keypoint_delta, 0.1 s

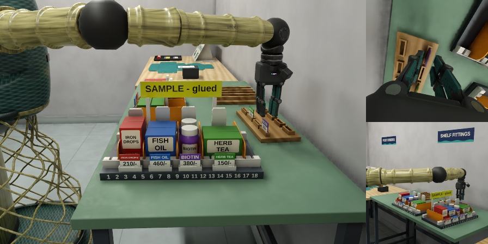R 263 285 924, 0 100 1, -100 0 -10, 27. Base. Camera 384, 0 33 94, 100 1 0

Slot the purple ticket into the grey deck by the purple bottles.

R499506501500500500500500500
